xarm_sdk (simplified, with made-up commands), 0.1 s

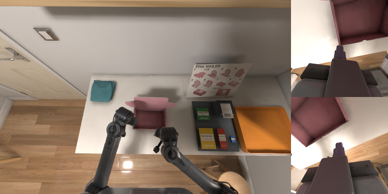R 252 -93 153, 4 7 -100, -38 -92 -8, 0. L 331 94 156, -4 -8 -100, -38 -92 9, 0. Base. Head 0 69. Camera 216 0 933, 36 0 -93, 0 -100 0
right.set_servo_cartesian([252.2, -93.1, 153.4, -175.3, -0.2, -22.3])
right.set_gripper_position(0)
left.set_servo_cartesian([330.9, 94.4, 156.0, 174.9, 0.3, -22.3])
left.set_gripper_position(0)
base.move(0.0, 0.0, 0.0)
head.move(0.0, 68.7)

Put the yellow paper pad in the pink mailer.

right.set_servo_cartesian([252.2, -94.2, 153.2, -175.4, -0.2, -22.2])
left.set_servo_cartesian([330.8, 93.3, 155.7, 174.9, 0.2, -22.3])
left.set_gripper_position(3)
base.move(1.1, -8.2, -2.2)
